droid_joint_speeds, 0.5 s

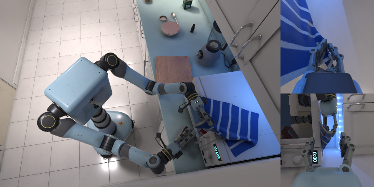R joints 63 -18 63 -112 69 -146, 664 137 323, 25 97 5, -3 -4 100, 76. L joints 52 16 92 56 -54 47, 722 220 347, 85 -53 7, -23 -25 94, 3. Torso joints 408. Camera 592 -163 1147, -28 36 -89, 81 59 -2

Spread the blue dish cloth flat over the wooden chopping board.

[0.09, -0.02, -0.23, 0.18, -0.05, -0.01, 0.36, 0.00, 0.00, 0.00, 0.00, 0.00, 0.00, 0.94, 0.000]
